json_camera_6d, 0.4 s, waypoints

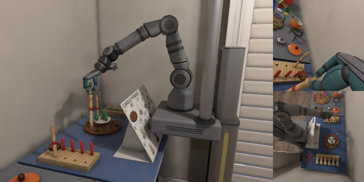R -223 6 973, -5 99 15, -86 4 -51, 0, tips 13 30 105, 13 48 106, 6 37 57. Base. Camera 537, 0 -97 -25
{"arm": {"position": [-0.223, 0.006, 0.973], "rotation": [0.509, 0.157, -0.846, -0.859, 0.035, -0.510], "gripper": 0.000, "thumb": [0.013, 0.030, 0.105], "index": [0.013, 0.048, 0.106], "middle": [0.006, 0.037, 0.057]}, "base": [0.000, 0.000, 0.000]}

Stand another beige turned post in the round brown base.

{"arm": {"position": [-0.176, 0.005, 1.095], "rotation": [0.544, 0.182, -0.819, -0.839, 0.108, -0.534], "gripper": 0.000, "thumb": [0.015, 0.039, 0.102], "index": [0.015, 0.039, 0.103], "middle": [0.006, 0.037, 0.055]}, "base": [0.000, 0.000, 0.000]}
